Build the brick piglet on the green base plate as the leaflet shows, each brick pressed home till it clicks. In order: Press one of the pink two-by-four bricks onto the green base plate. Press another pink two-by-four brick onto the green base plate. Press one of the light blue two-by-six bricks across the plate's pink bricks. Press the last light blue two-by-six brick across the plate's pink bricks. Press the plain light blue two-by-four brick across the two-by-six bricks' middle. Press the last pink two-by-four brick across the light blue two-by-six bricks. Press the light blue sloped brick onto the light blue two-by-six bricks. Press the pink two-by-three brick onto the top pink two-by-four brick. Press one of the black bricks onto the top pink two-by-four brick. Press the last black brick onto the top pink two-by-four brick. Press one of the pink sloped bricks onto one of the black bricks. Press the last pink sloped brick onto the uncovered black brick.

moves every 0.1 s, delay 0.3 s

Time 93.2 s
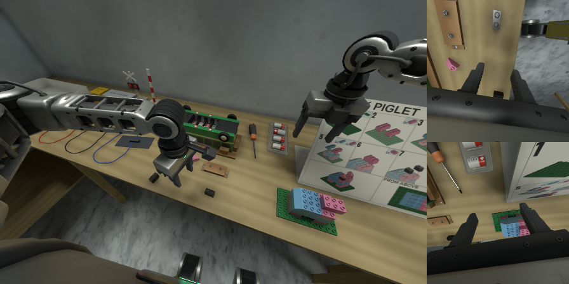C546 R567571325501600500597499476078e610516267 L468595306500600500452500412050e396535300 E512546

L460512511
L474515507
L488511504
hold
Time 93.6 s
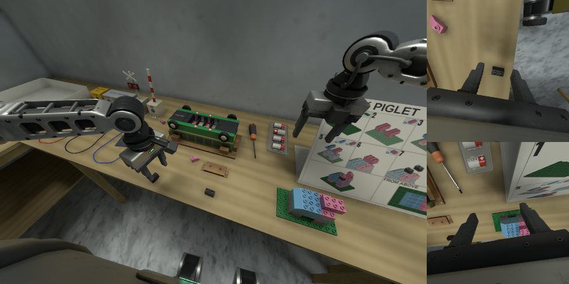C546 R567571325501600500597499476078e610516267 L447598312500600500451500413050e381533284 E512546

hold
hold
hold
hold
L501500500
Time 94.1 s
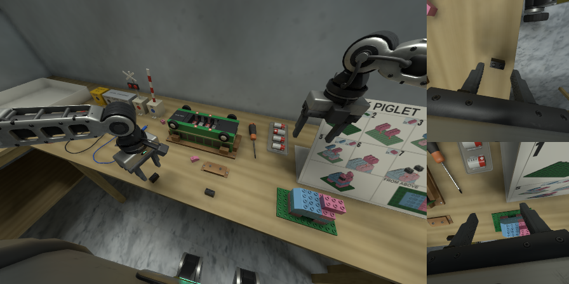C546 R567571325501600500597499476078e610516267 L444600313500600500451500413050e380533282 E512546

hold
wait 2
L500505500
L500512500
L500518500500501500500e502502503
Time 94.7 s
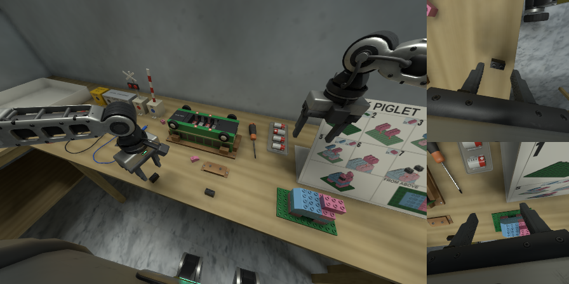C546 R567571325501600500597499476078e610516267 L444600313500600500451500413050e380533282 E512546

L500521500
L500519500
L500516499
L500509499
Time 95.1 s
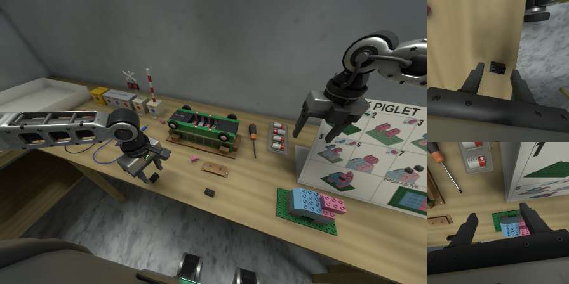C546 R567571325501600500597499476078e610516267 L444606313500600500450500413050e380534283 E512546

hold
hold
hold
R491496504500499500500 L500500501500500500460
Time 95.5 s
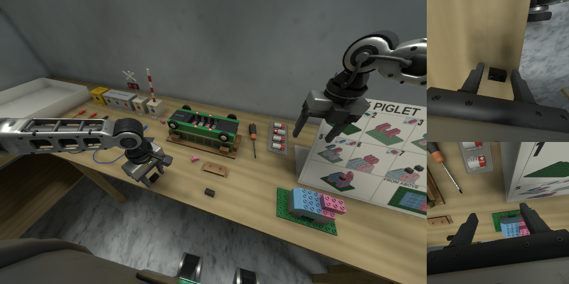C546 R567571325501600500597499476078e610516267 L444611312500600500450500413050e381536284 E512546

R480492509500498500500 L500500501500500500460
R468486514500497500500 L499500500500500500469
R460483517500497500500 L499498500
R456481519500496500500 L500490500
R456482519500496500500 L502480500500498500500
